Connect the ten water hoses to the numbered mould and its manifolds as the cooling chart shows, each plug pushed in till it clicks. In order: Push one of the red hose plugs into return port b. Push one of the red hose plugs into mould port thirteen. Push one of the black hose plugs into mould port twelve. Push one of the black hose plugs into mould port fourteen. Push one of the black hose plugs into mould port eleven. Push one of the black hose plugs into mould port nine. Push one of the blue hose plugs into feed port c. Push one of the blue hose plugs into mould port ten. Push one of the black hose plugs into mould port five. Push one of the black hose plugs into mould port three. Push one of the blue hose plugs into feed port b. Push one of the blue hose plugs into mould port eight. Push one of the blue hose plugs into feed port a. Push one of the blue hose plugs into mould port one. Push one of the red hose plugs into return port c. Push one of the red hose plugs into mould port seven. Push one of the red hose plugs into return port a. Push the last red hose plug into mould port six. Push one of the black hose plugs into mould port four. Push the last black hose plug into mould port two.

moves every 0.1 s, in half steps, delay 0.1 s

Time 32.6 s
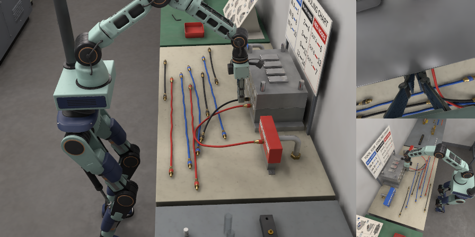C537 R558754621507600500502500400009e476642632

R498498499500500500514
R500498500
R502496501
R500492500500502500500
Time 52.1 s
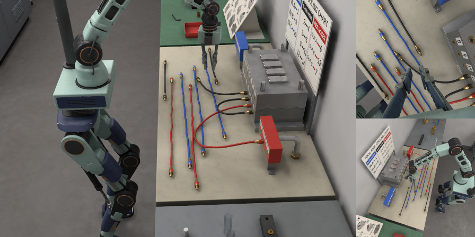C537 R523738669501600502600500491024e454620639

R455494551498448501500
R467498538498460501500e485494514
R481498519499478502500
hold
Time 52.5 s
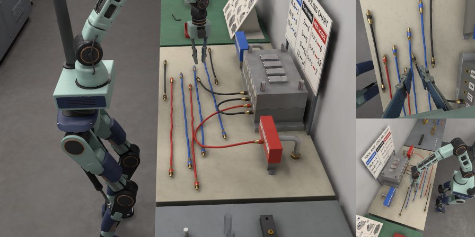C537 R514737679500600500596500527024e451618641

hold
hold
R502526501502500501500
R503552497504498501500
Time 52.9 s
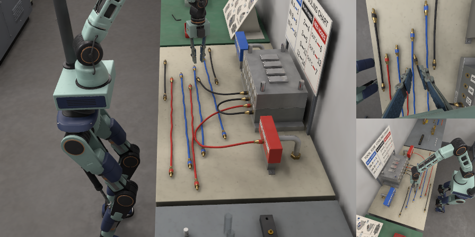C537 R514738679500600501596500528024e452619641

R506570495
R503576497504500501500
R501576498
R501568498
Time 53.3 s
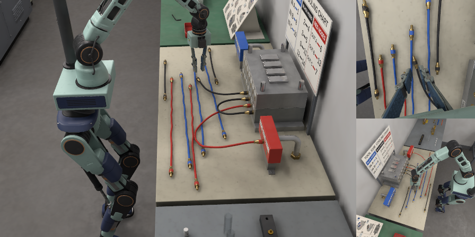C537 R515753678498600503596501528024e460626643

R501548498501500498500
R502528501
R506512502
R511504504
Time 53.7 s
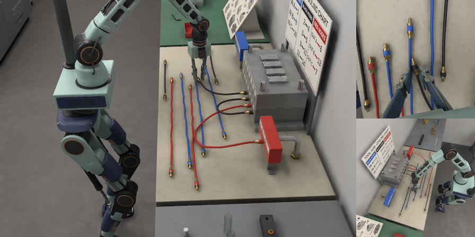C537 R515763678499600504596500528024e464630644

R518500503
R520500504
R514504496
R504510487
